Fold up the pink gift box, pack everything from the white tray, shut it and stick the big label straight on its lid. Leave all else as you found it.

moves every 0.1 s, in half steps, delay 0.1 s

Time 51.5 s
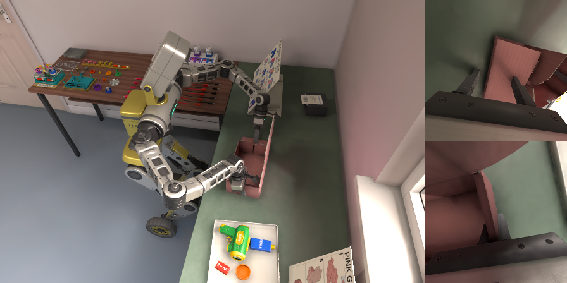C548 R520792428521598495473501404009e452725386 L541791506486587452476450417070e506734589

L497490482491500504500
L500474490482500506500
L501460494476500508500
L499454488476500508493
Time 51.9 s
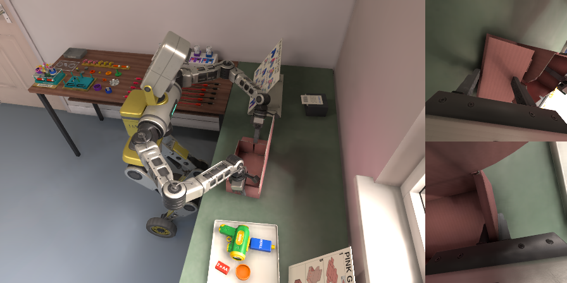C548 R520792428521598495473501404009e452726386 L541787503484582445477442422069e506735589

L494460479488500504500
L491466467503500498487
L486472448518502494500e520460460
L482480439527502492500e528452437
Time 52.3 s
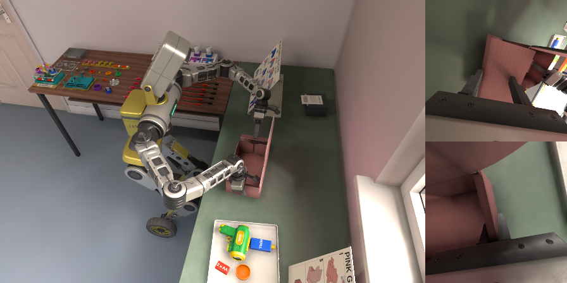C548 R520792428521598494473500404010e452726387 L540778500483579441478439424058e506734591

L486494451519500496500e520468450
L493510470506500498500
L498520487
hold
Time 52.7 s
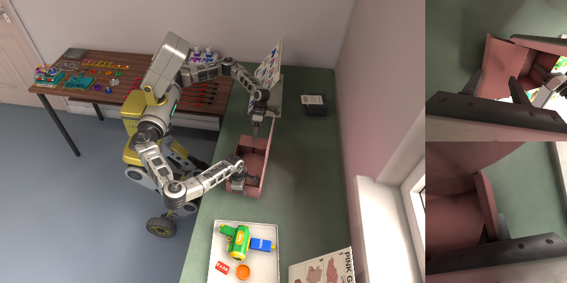C548 R520792428521598494472500404009e453726387 L538773494486586452476450417057e509726583

L498520491497502502507
L503514508488502504500
L509512526480502507513
L513532540478500507500
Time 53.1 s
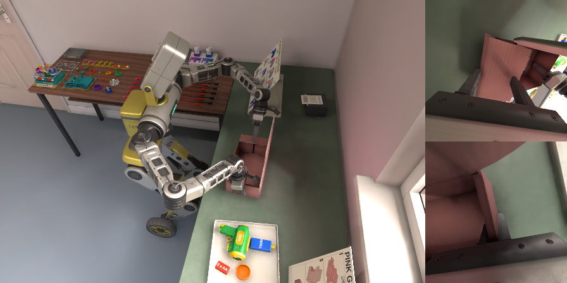C548 R520792428521598494472500404010e453726387 L538774496485584448476446420076e509727584

L516550545482500506504
L513546538490500503500
L510526523
L506512511
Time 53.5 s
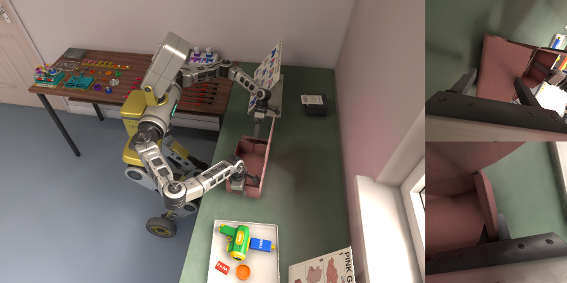C548 R520792428521598495473501404009e452726386 L541782505482577439478436426082e505735592

hold
hold
hold
L501506494491500504500
L498512491480500507500
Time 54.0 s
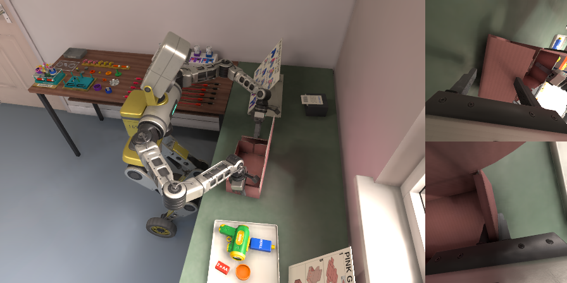C548 R520792428521598494473500404009e452726386 L541783506482577439478436426082e504736594

L498514491476500508500
L498512491478500507497
L498506487491500504500
L498498484504500499500
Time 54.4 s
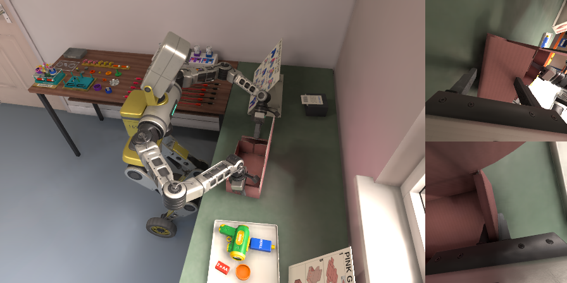C548 R520792428521598494473500404009e452726386 L541785504479565427481424437082e502742595

L496486481515500496500
L496482481519500496480e515462484
L496480481521500494500
L495480476522500493500
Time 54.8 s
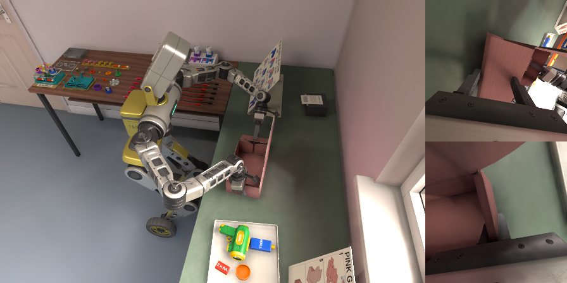C548 R520792428521598494473500404009e452726386 L540782501480571432481429432060e504738593

L493478463528500491500
L488476447534500489497
L483482438539500489500
L483492438539500489500
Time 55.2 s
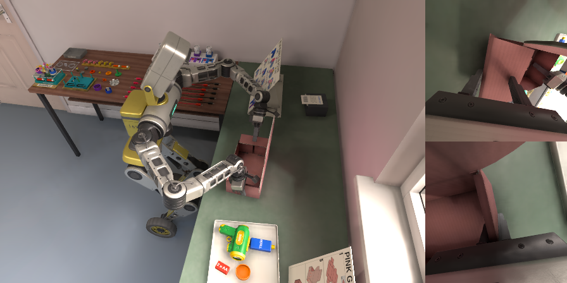C548 R520792428521598494473500404009e452726386 L538777494485584448477446419057e509729584

L486506448537500490500
L490516460537500490500
L496530481534500482500e503474433
L502540496529500476493e498474457
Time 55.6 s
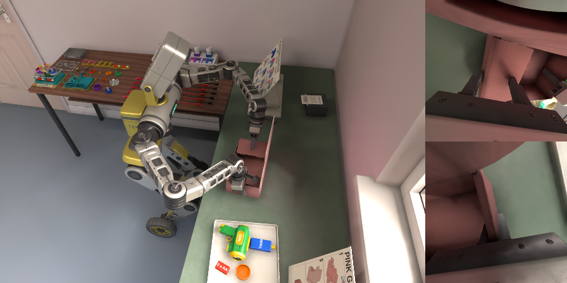C548 R520792428521598494473500404009e452726387 L535777484492596474473473408057e512720565

L506548508522498476500
L509552508518498477497
L511550512516498475500
L512544516518498477494
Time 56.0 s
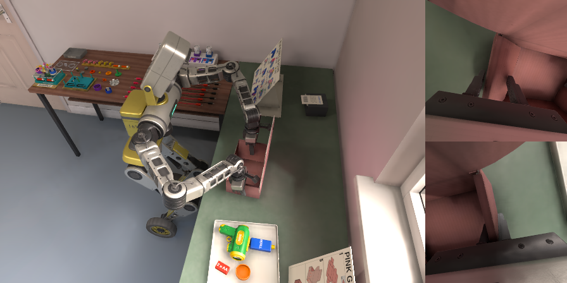C548 R520792428521598494473500404009e452726387 L535786485510599492471495404048e512717557

L509528516515500484500
L508512517512500493486
L509508526
L517508540507498500490
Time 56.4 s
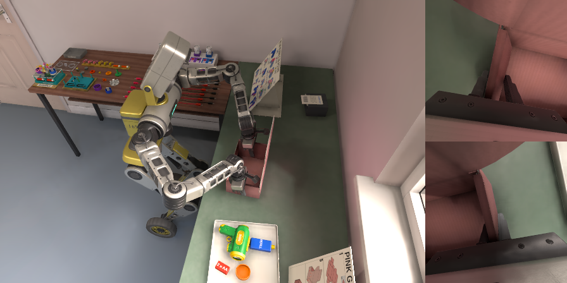C548 R520792428521598494473501404010e453726387 L536791486522598500471506404034e512717554

L516508538507498500489
L514510529
L512518519
L509528516
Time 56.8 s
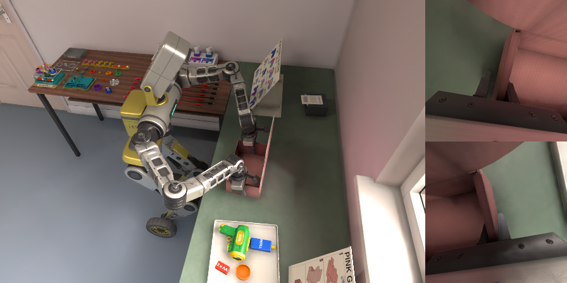C548 R520792428521598494473500404009e453726387 L537791490522598500471506404026e512717558

L510536517
L510540517507498500507
L509534518
L509532518
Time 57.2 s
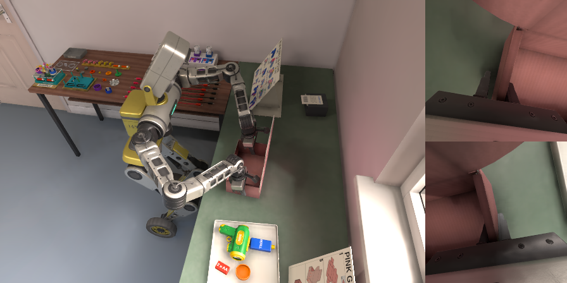C548 R520792428521598494473500404009e453726387 L537793490522598499472506404025e512718557

L509532518
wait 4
L506528511
L505522504
L503512500e499498486
L502504499e498490484
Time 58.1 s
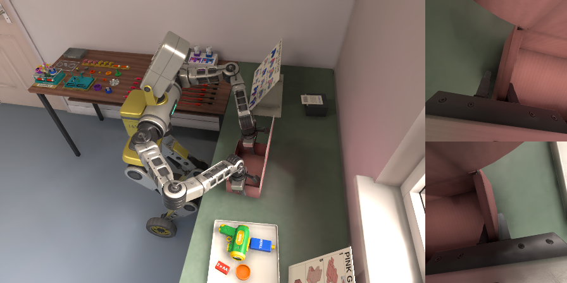C548 R520792428521598494473500404009e453726387 L537793489522598500472507404024e512718557

L502502499e499496488
Le500500493
hold
hold
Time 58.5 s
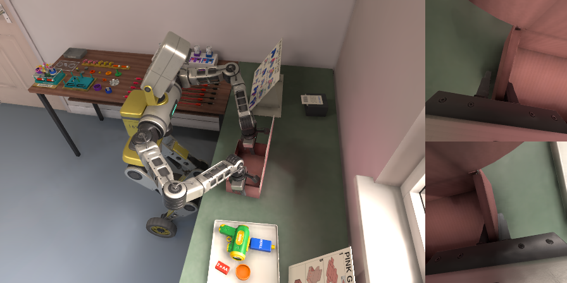C548 R520792428521598494473500404009e453726387 L537793489522598502472508404023e512717556

L506500508
L509498518
L509502518
L509508516
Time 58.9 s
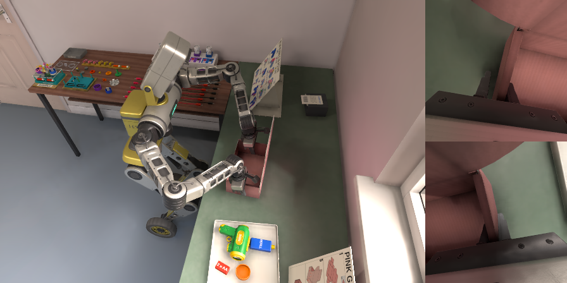C548 R520792428521598495473501404009e452726387 L537792490522598502472508404025e512717556

L509520516
L508530514
L509540516
L508544517
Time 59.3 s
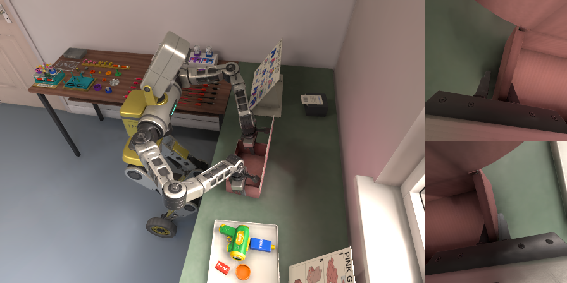C548 R520792428521598494473500404009e453726387 L537793490522598500472506404025e512718557

L509542518
hold
hold
L508542517
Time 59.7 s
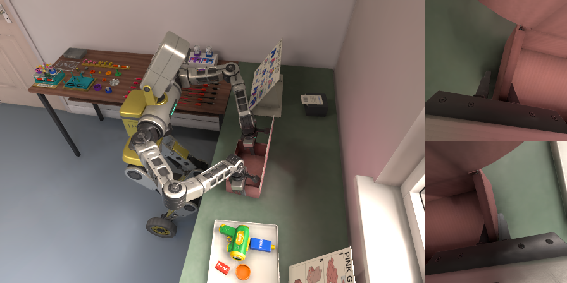C548 R520792428521598494473500404009e453726387 L537793490522598500472506404024e512719557

R495522494500500503511 L504526509503500500500
R497514500 L501500494492498503500
R502476503501500502500 L498460487491498504500e497476512
R504426505 L499414488
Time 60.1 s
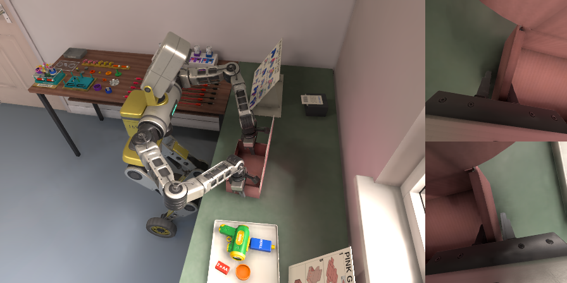C548 R519793428519598494472499404020e453726387 L537793489520598497473502404022e512719558

R500388500 L498388497497500500522
R498382497e489450498 L498390507
R488408474500504500540 L504412532496500495500
R469448435501510502540 L510442570496500488500
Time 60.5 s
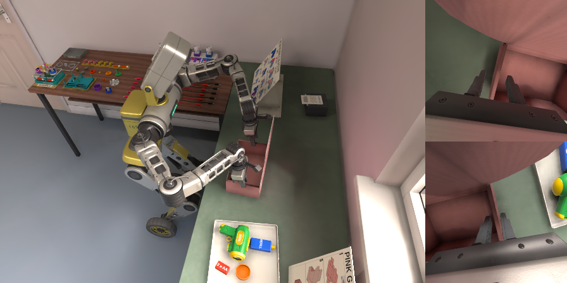C548 R519771427520598494472500404020e451718386 L537770489520598494473500404044e510709561

R456482408501516504540 L513466598495500484500e476474605
R456498393501526504511 L513474608496500481500
R466508388501526504500 L512474610496500481500
R483514383501518504500 L514476612496500481500
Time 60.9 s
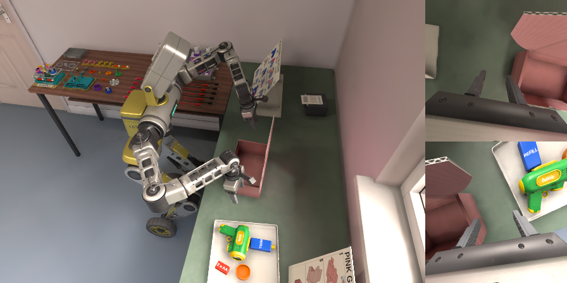C548 R511766407517598493458500409071e438718381 L539762510533594491473500404044e505703582

R497516382502512503500 L512482586496500485500
R502516382501510502500e479502496 L505492541
R503516380498510501500
R506516381498510501500
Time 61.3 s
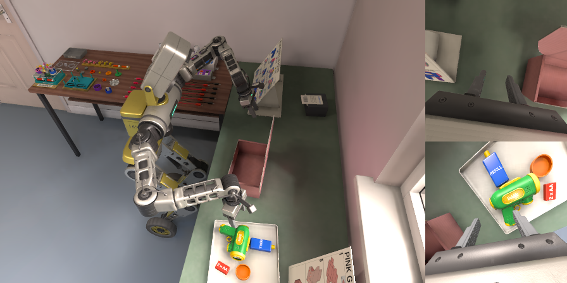C548 R510769382514599493450501413071e431720379 L541759525541591488472500404044e497705600

R507516382500510503500
R507516382500508503500 L500502500
R505516386500508500500
R506514394500508500500
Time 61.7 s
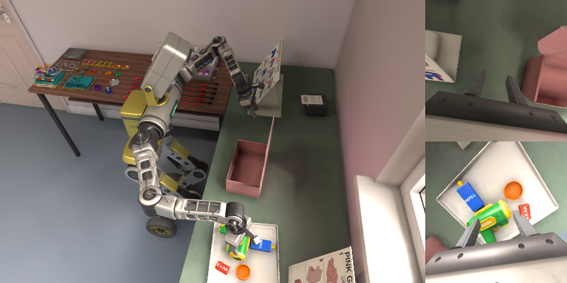C548 R511773357512599493445500417071e434721379 L541759524541591489473500404044e497705599

R506514408498508501500
R505516449
R504514485
R503508500
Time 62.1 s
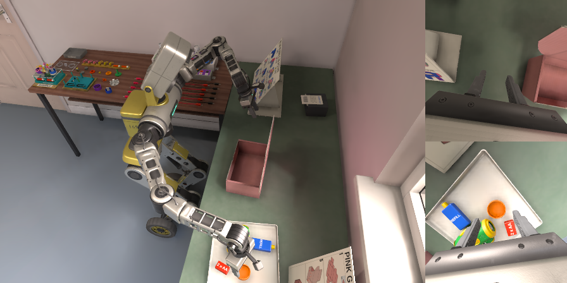C548 R511776341511599492441500419071e443723382 L541759524540591489473501404044e497705599

hold
hold
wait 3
R500498500 L498498501
R497498500
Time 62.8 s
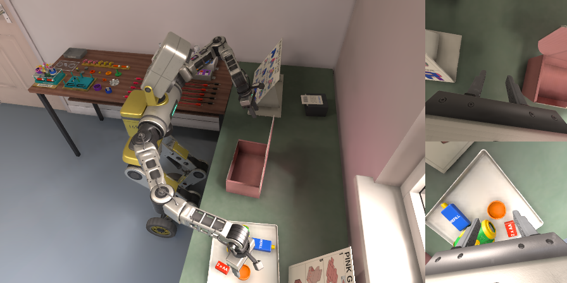C548 R512776341511599492441500419071e443723382 L541759524540591489473500404044e497705599

hold
L501500502
hold
hold
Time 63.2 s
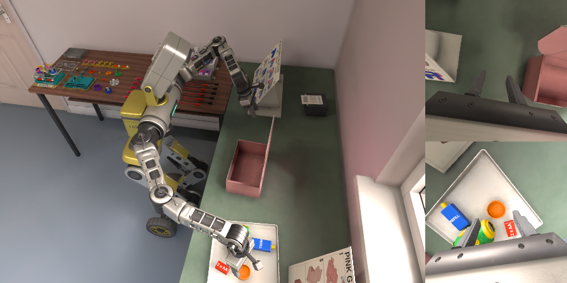C548 R511776341511599492441500419071e443723382 L541758525540591489473501404044e497705600

R500530500
R500560500e500518500
R500576500e500522500
R500570500e504520502
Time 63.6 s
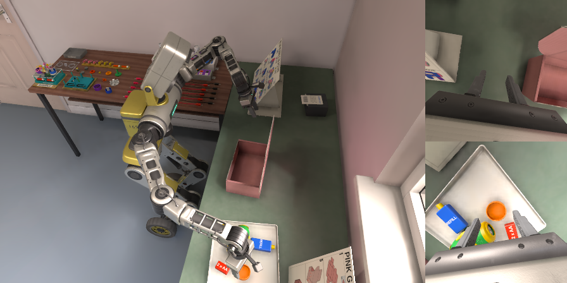C548 R511782341511599492441500419071e443725382 L541758525540591489473500404044e497705600

R500550500
R500528500502500499495
R500512500
R500504500500500500495
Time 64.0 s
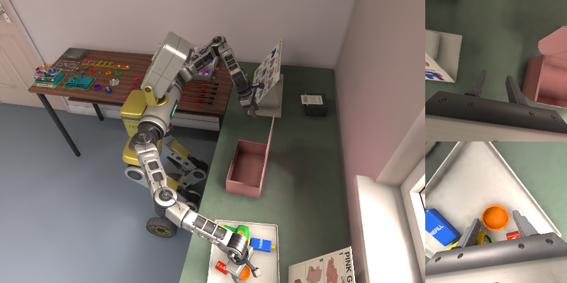C548 R511793341511599492441500419068e444729382 L541759525540591489473500404044e497705600

R500500500500500500495
R500498500500500500495
R500498500500500500495
R500500500500500500495
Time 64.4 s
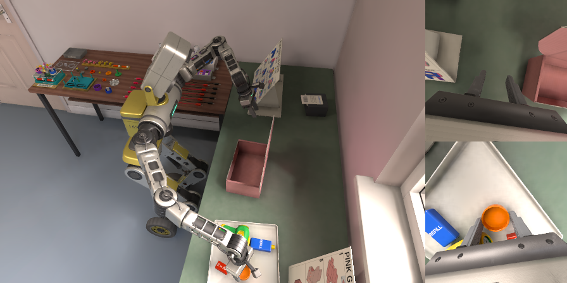C548 R511794341511599492441500419058e444729382 L541759525540591489473500404044e497705600

R500500500500500500495
hold
R500500500500500500495
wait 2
R500450500
R499402506
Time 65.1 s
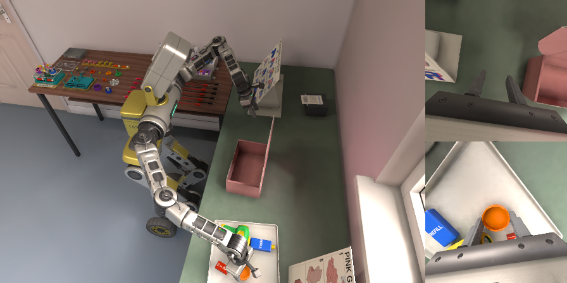C548 R511793341511599492441500419056e444729382 L541759525540591489473501404044e497705600

R498396527500498500500
R497422552498494501500
R498452584500492500500
R496474608500490500500e454488489
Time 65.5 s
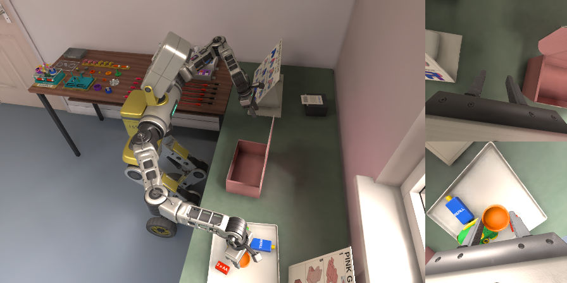C548 R511773349512599492443500418056e439722381 L541759525540591489473501404044e497705600

R494486619501488502500
R495486624503488500500
R493486625503488500500
R493486625501490502500
